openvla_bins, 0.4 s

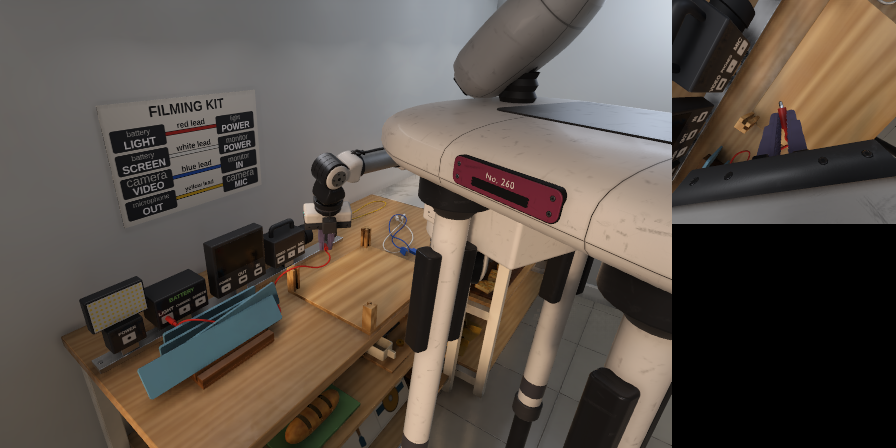R -26 52 1022, -6 75 66, 99 -5 15, 10. Base. Camera 606, 1 -91 -42

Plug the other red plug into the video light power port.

145 143 174 133 177 150 0 128 128 128
